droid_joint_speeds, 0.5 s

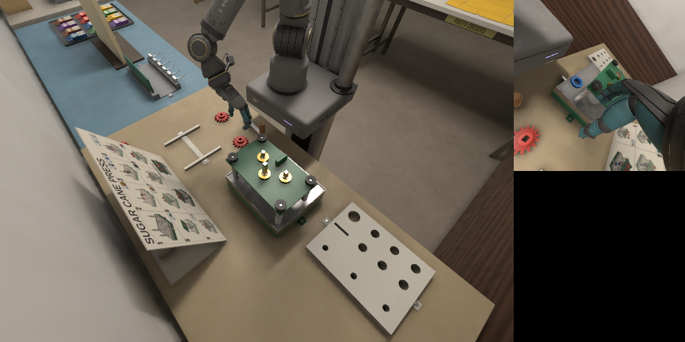R joints -27 5 -42 134 -135 -62 46, 322 35 199, 0 0 -100, 1 100 0, 59, tips 13 3 106, 18 75 105, 4 74 105. Torso joints 576. Base. Camera 654 456 718, -38 -40 -83, -71 70 -1

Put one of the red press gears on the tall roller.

[0.65, 0.69, -0.19, -0.25, -0.11, -0.38, -1.13, 0.34, 0.000, 0.005, 0.001, 0.000, -0.008, 0.001, 0.000, -0.005, 0.000, 0.000, 0.000, 0.000, 0.000]
